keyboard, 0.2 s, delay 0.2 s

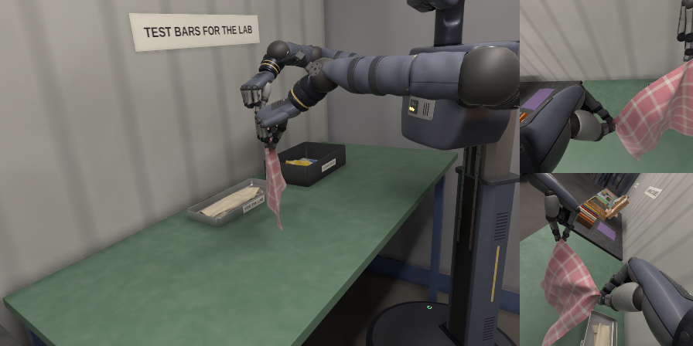R -20 182 1102, -9 98 -18, -68 -19 -71, 0, tips 13 39 126, 17 51 126, 7 45 62, -10 43 56, -22 42 51. L 4 223 912, -15 93 33, 99 17 -3, 0, tips 15 -39 125, 16 -53 126, 7 -45 63, -10 -43 56, -22 -41 51. Base. Camera 530, -3 31 95, 100 9 0

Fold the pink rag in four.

R> a1 f10 w1 k1 e2 l1 L> d2 r3 s3 k2 q3
